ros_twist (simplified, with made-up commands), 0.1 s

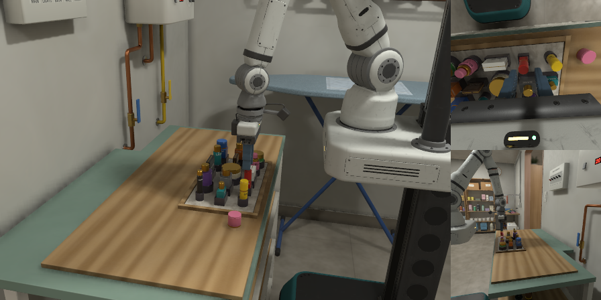R 368 174 116, 0 0 -100, 1 100 0, 30. Base. Camera 237 1168 544, 18 -91 -37, -98 -20 2

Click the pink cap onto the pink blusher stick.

twist: {linear: {x: 0.033, y: 0.152, z: 0.023}, angular: {x: 0.00, y: 0.00, z: 0.00}}
gripper: {position: 0.043}
cmd_vel: {linear: {x: 0.000, y: 0.000}, angular: {z: 0.00}}
